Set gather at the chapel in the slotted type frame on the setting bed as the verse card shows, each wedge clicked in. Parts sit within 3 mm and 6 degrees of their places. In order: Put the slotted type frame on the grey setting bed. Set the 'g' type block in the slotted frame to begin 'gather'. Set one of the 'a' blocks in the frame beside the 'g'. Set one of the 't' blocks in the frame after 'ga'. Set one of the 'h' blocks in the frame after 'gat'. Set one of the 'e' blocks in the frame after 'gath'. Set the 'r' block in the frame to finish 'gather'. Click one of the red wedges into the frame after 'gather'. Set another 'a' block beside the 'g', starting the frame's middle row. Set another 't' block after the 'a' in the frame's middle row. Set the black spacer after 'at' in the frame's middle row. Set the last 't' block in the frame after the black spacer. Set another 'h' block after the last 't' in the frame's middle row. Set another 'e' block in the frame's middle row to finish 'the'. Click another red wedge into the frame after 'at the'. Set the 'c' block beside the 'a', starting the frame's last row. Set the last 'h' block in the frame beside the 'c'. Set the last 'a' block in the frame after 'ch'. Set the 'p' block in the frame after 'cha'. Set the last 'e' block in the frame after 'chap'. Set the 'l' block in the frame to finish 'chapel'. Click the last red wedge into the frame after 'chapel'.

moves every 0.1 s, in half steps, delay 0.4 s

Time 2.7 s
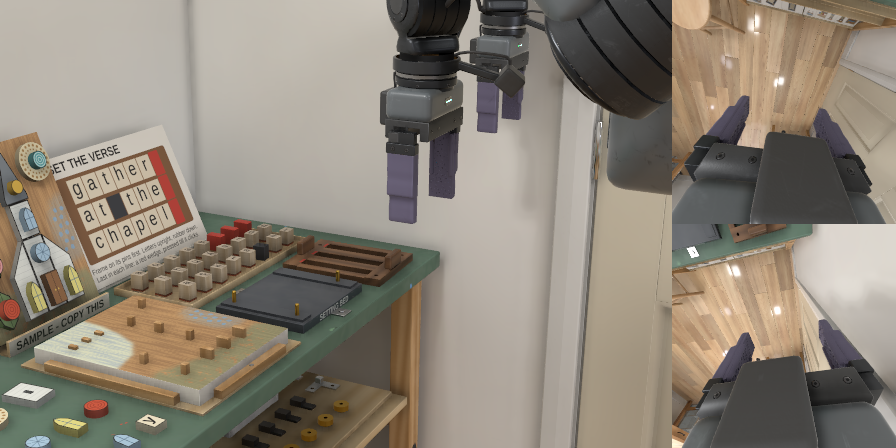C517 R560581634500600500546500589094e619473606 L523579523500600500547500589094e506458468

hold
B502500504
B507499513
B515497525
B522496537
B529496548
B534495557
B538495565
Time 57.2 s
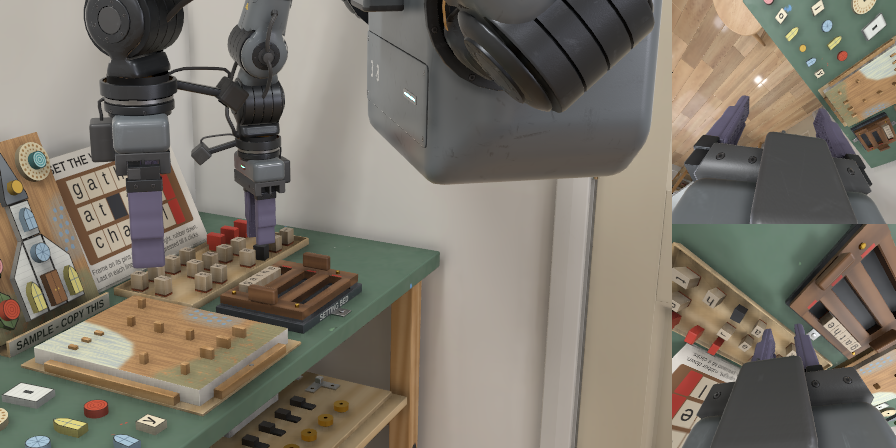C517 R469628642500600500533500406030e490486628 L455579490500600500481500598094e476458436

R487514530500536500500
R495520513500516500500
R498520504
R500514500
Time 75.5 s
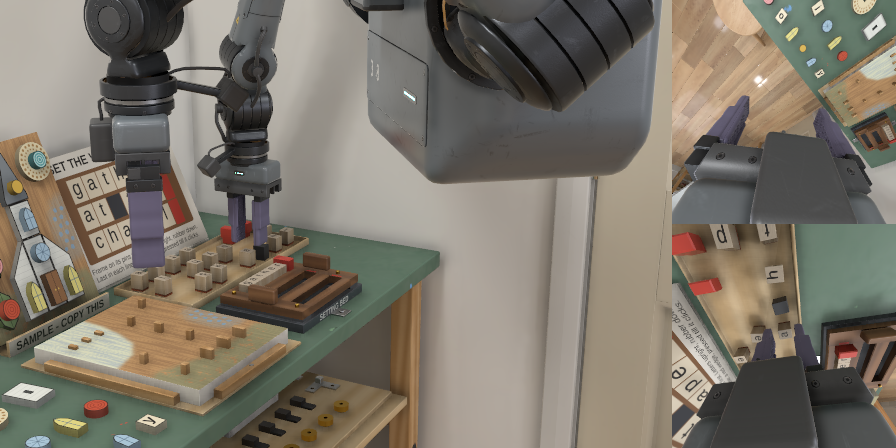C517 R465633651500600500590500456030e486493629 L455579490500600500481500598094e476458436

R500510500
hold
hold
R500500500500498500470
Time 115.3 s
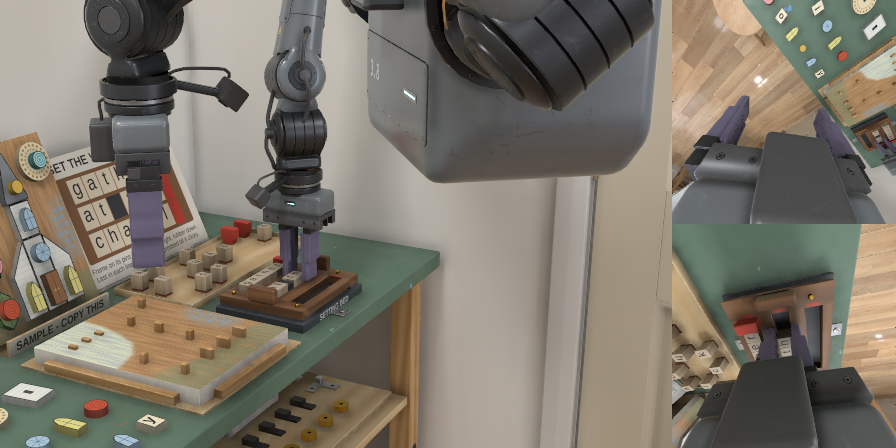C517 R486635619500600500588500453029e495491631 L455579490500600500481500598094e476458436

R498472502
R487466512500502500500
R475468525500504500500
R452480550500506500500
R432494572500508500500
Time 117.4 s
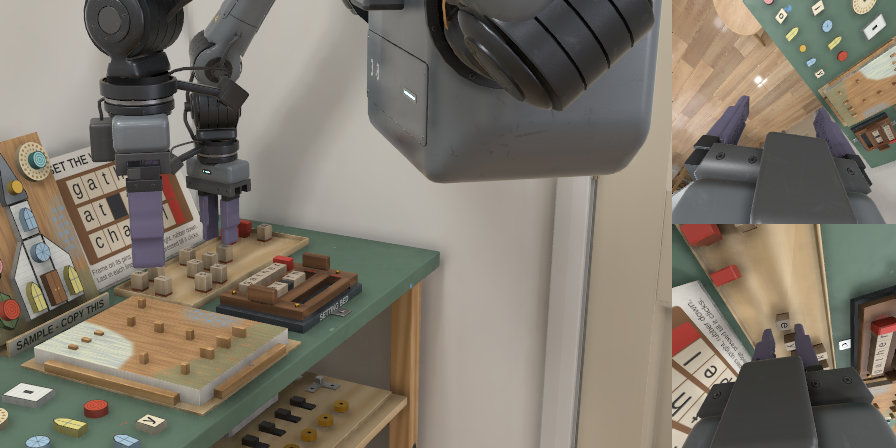C517 R453633653500600500581500442030e492501633 L455579490500600500481500598094e476458436

R500518500
R500514500
R500510500
hold
hold
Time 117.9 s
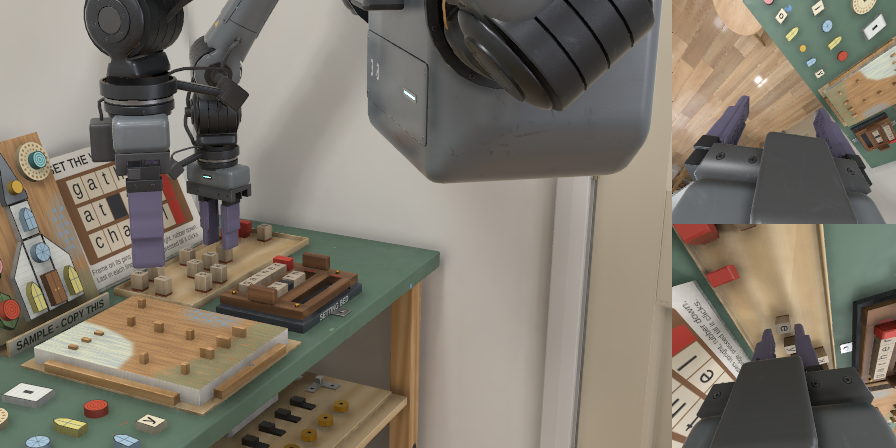C517 R453635653500600500582500442030e492503633 L455579490500600500481500598094e476458436

R498500500500500500470
hold
hold
hold
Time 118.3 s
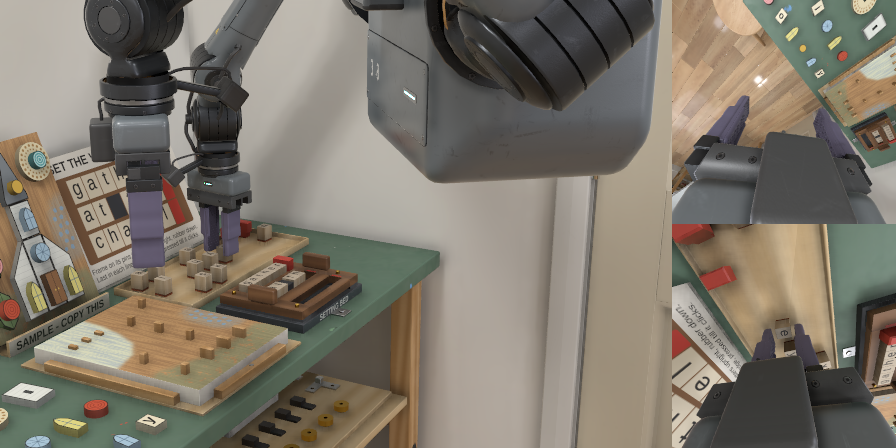C517 R453638653500600500582500442030e492505634 L455579490500600500481500598094e476458436

hold
hold
hold
hold
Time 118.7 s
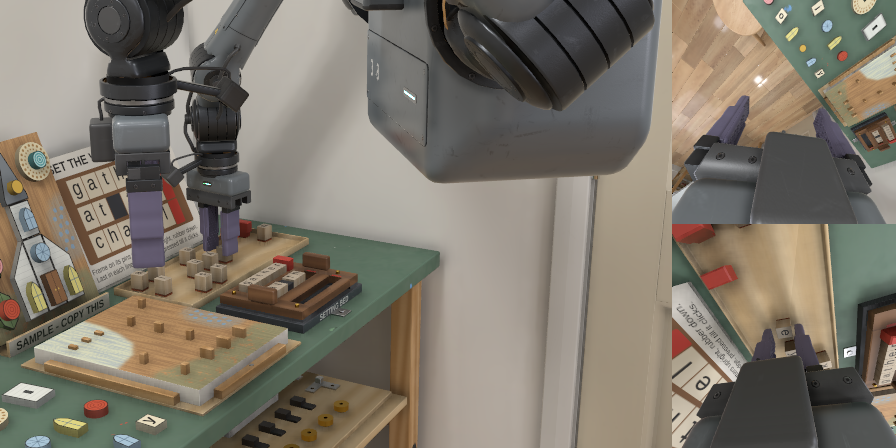C517 R453638653500600500582500442025e492505634 L455579490500600500481500598094e476458436

R500486500
R500470500
R500452502
R502444500
R506450497500510500500
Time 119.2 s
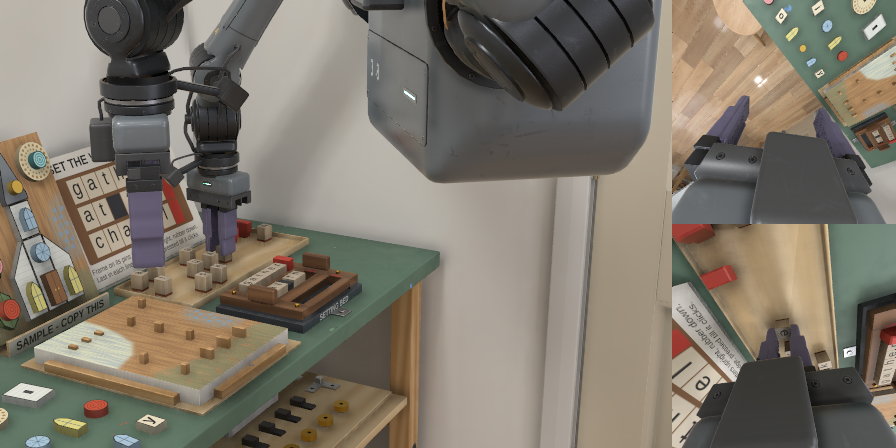C517 R453637653500600500582500442019e492505634 L455579490500600500481500598094e476458436

R511464491500526500500
R520482484500550500500e522480499
R529496476500570500500e529490503
R535500472500584500500
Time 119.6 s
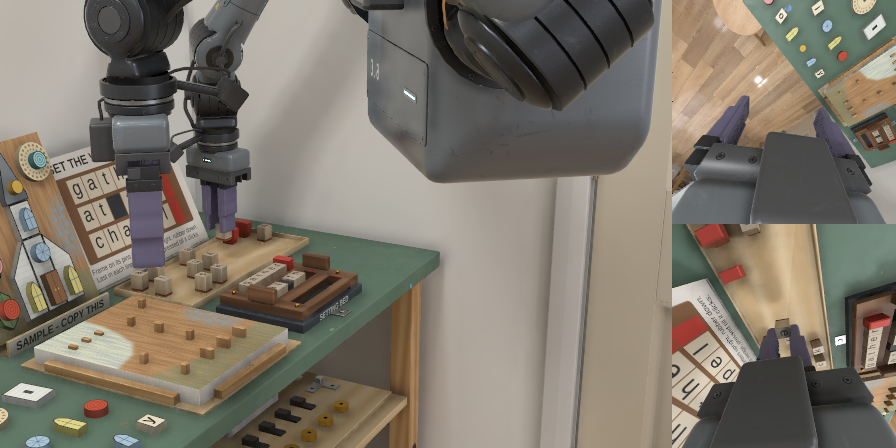C517 R453627653500600500581500442019e492496632 L455579490500600500481500598094e476458436

R539500469500592500500
R538500467500594500500
R539500469500594498500
R539500469500594498500
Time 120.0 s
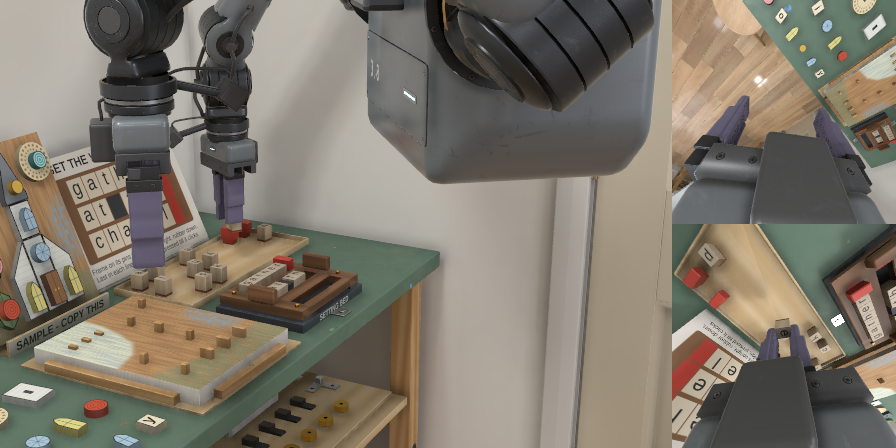C517 R458623649500600500549500413019e497490631 L455580490500600500481500598094e476458436

R541500469500594500500
R541500469500594500500
R538502467500594500500
R538500467500594500500
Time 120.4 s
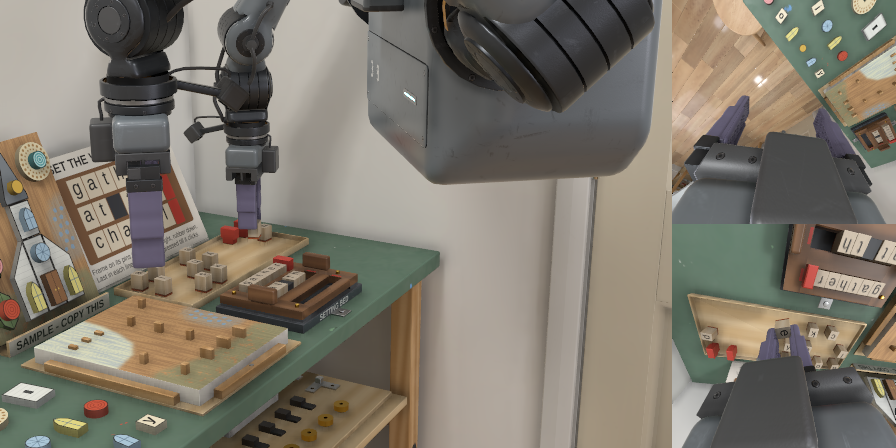C517 R467623642500600500479500402019e502488631 L455579490500600500481500598094e476458436

R539500469500594500500
R539500469500594500500
R539500469500594500500
R537500470500588500500e526498499
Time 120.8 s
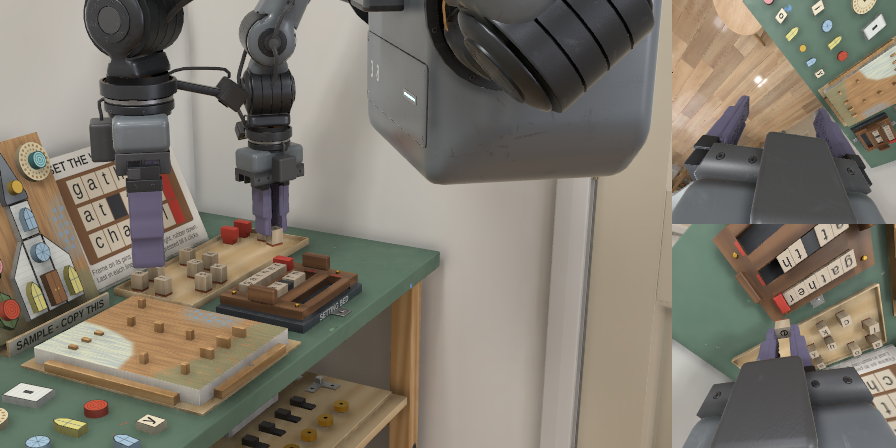C517 R476623635500600500419500441019e508486631 L455579490500600500481500598094e476458436

R531502472500578500500e524502501
R522510481500556500500
R515520490500534500500
R507526495500516500500
